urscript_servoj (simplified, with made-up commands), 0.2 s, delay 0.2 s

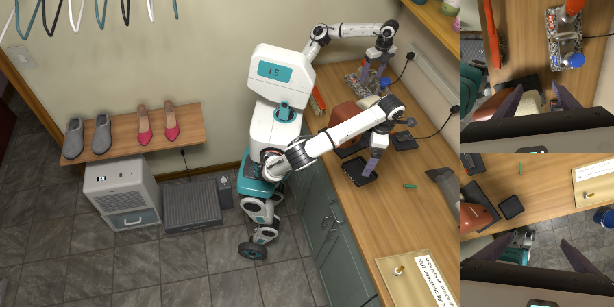R joints 163 23 -134 71 -30 110 -148, 386 -210 347, 0 0 -100, 0 -100 0, 128. L joints 150 45 -129 73 -55 109 -39, 447 368 251, 0 -1 -100, 85 53 -1, 78. Torso joints 389. Base. Camera 104 -977 1310, -17 57 -80, 97 23 -5
right: servoj([2.8474, 0.3982, -2.3444, 1.2387, -0.5197, 1.9253, -2.5830])
right: rq_move(0)
left: servoj([2.6098, 0.7806, -2.2601, 1.2733, -0.9536, 1.8963, -0.6732])
left: rq_move(99)
set_torso([0.389])
set_base([0.000, 0.000, 0.0000])

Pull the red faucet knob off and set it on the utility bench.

left: servoj([2.5765, 0.8970, -2.3057, 1.1559, -1.1036, 1.9099, -0.7885])
set_base([0.000, 0.000, 0.0002])
